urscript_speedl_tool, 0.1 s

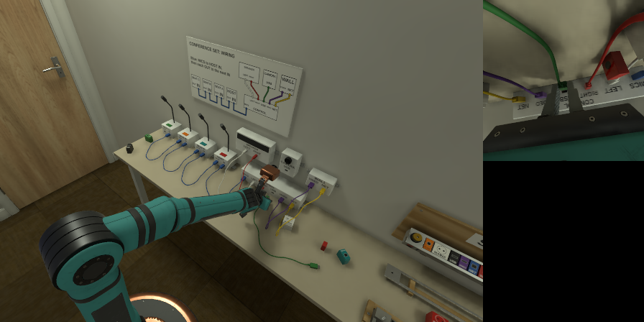R 156 846 715, 46 65 61, -80 0 60, 16. Base. Camera 880, 3 65 76, 100 -5 0

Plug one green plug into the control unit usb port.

speedl(in_tool([-0.015, -0.005, 0.017, 0.00, 0.00, 0.00]), a=5)
rq_move(255)
set_base([0.000, 0.000, 0.00])
